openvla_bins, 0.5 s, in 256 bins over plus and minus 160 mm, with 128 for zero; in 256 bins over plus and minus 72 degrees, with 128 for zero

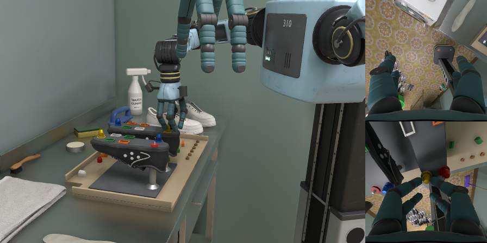R -31 11 1134, 4 97 24, 49 -23 84, 14, tips 18 -14 131, 19 16 131, -19 15 131, -19 -15 131. L 31 -87 480, -3 96 28, -23 -28 93, 112, tips 19 66 131, 19 -66 131, -19 -66 131, -19 66 131. Base. Camera 1413, 3 -96 -28

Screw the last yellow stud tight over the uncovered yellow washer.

126 130 127 127 147 134 0 128 133 126 128 120 125 128 121 125 128 134 125 128 128 128 128 128 128 255 128 128 128 128 128 128 128 128 128 128 128 128 128 128 128
